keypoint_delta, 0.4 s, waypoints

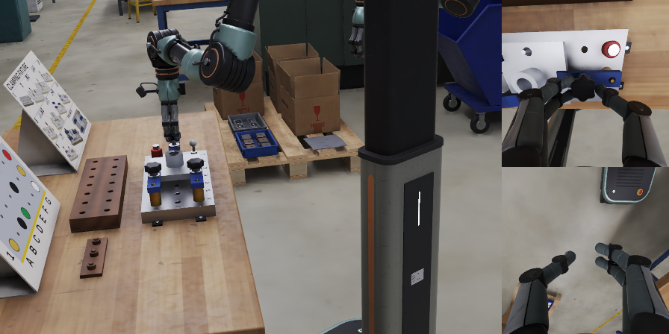R 325 529 2242, 0 100 0, -75 0 -66, 28, tips 0 -23 145, 12 22 146, -12 22 146. L -242 604 1796, -1 100 -3, -3 3 100, 29, tips 0 23 145, 12 -24 147, -12 -23 146. Base. Camera 692, -2 37 93, 100 6 0

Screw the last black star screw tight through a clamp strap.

R500500500t500500500i500500500m500500500 L504501497518499483476500523t500490497i500509498m500507498 B500500500
